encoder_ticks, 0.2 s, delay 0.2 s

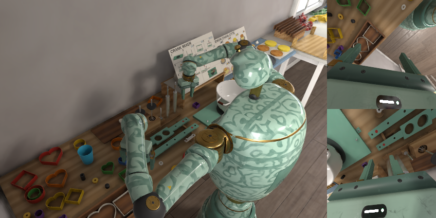R joints 111 26 -112 93 -102 89 -127, 494 -118 1045, 0 0 -100, 30 95 0, 44. L joints 92 103 -70 137 -122 127 -70, 256 416 1118, 0 1 -100, -86 -50 0, 110. Torso joints 372. Base. Camera -289 767 1943, 57 -51 -65, -67 -75 0
3316,2341,773,3102,890,3063,604,44,3094,3223,1257,3604,660,3491,1252,110,372,0,0,2048

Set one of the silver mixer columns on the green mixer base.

3356,2267,778,2867,933,3173,672,31,3093,3222,1257,3603,659,3491,1252,110,371,0,0,2048
